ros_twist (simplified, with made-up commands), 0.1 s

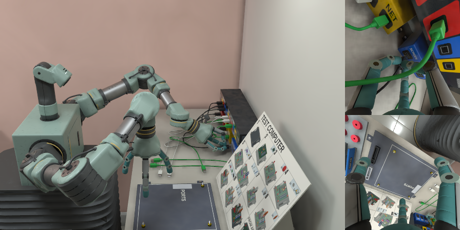R 388 -271 164, 0 0 -100, 0 100 0, 142, tips 0 -82 147, 71 41 147, -71 41 147. L 702 165 29, 82 0 -57, 57 -1 82, 7, tips 0 5 140, 14 -3 144, -15 -1 144. Base. Camera 446 -1233 805, 2 91 -41, 100 -2 0

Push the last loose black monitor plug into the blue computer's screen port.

right_twist: {linear: {x: 0.000, y: 0.000, z: 0.000}, angular: {x: 0.00, y: 0.00, z: 0.00}}
right_gripper: {position: 0.142}
right_thumb: {thumb_x: 0.000, thumb_y: 0.000, thumb_z: 0.000}
right_index: {index_x: 0.000, index_y: 0.000, index_z: 0.000}
right_middle: {middle_x: 0.000, middle_y: 0.000, middle_z: 0.000}
left_twist: {linear: {x: 0.016, y: 0.002, z: -0.002}, angular: {x: 0.00, y: 0.00, z: 0.00}}
left_gripper: {position: 0.006}
left_thumb: {thumb_x: 0.000, thumb_y: 0.000, thumb_z: 0.000}
left_index: {index_x: 0.000, index_y: 0.000, index_z: 0.000}
left_middle: {middle_x: 0.000, middle_y: 0.000, middle_z: 0.000}
cmd_vel: {linear: {x: 0.000, y: 0.000}, angular: {z: 0.00}}
